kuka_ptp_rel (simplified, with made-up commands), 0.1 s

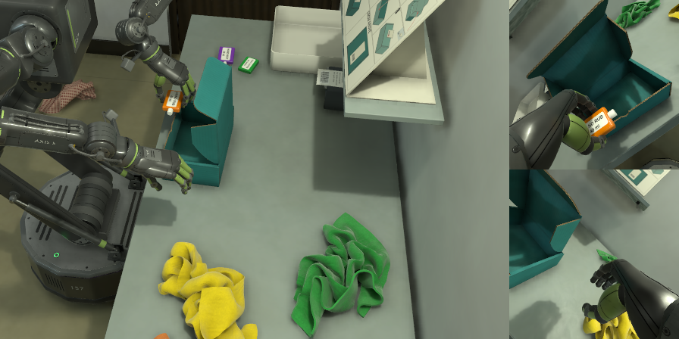R joints 31 109 -47 119 100 -23 -2, 403 -421 960, 16 6 -99, 95 26 17, 42, tips 15 18 124, 21 75 125, 4 75 125, -12 76 122, -28 77 109. L joints 102 -1 -104 115 61 -86 115, 355 -99 929, -1 0 -100, -99 10 1, 43, tips 15 -16 124, 21 -74 126, 4 -74 125, -12 -73 121, -27 -69 109. Torso joints 393. Base. Camera 624 -1335 2028, -2 68 -74, 100 8 4

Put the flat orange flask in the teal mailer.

R: PTP_REL {A1 0.04, A2 0.06, A3 0.01, A4 0.05, A5 0.01, A6 -0.02, A7 0.03}
R: GRIP(41.1)
L: PTP_REL {A1 -3.56, A2 -2.78, A3 2.18, A4 -5.41, A5 -2.14, A6 -2.23, A7 -2.95}
L: GRIP(28.3)
